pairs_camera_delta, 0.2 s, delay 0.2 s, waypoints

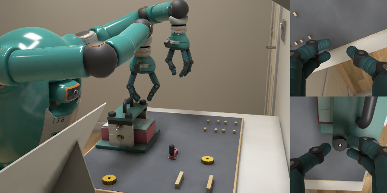R -6 1 1238, 2 96 27, -98 -3 18, 24, tips 0 -21 145, 12 20 147, -12 20 146. L 128 -95 1349, 2 96 27, -73 -17 66, 25, tips 0 22 146, 12 -20 147, -12 -21 147. Base. Camera 1285, -2 -96 -27

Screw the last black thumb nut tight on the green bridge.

R: position x=+0 y=-1 z=+2 rotation rx=-1.1 ry=-47.4 rz=-13.3 thumb thumb_x=+0 thumb_y=+1 thumb_z=+0 index index_x=+0 index_y=-1 index_z=+0 middle middle_x=+0 middle_y=+0 middle_z=+0 | L: position x=+0 y=+0 z=+0 rotation rx=-0.1 ry=-0.1 rz=+0.4 grip=-1 thumb thumb_x=+0 thumb_y=+1 thumb_z=+0 index index_x=+0 index_y=+0 index_z=+1 middle middle_x=+0 middle_y=+0 middle_z=+0 | base forward=+0 left=+0 turn_left=+0.0
